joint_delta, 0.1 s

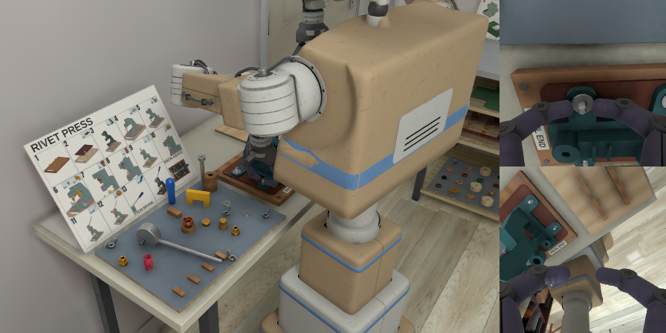R joints 128 29 -115 114 -67 36 -65, 322 -196 285, -15 9 -98, -50 -87 0, 24, tips 0 -20 130, 0 20 130. L joints 77 -4 -108 89 -66 -15 12, 301 11 31, 3 -10 -99, 98 18 1, 18, tips 0 18 130, 0 -17 130. Torso joints 560. Base. Camera -500 814 853, 60 -57 -56, -68 -73 0

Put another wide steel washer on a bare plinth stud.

R500500500500500500500501t500500500i500500500 L497499498495503499496485t500498499i500503499 B500500500
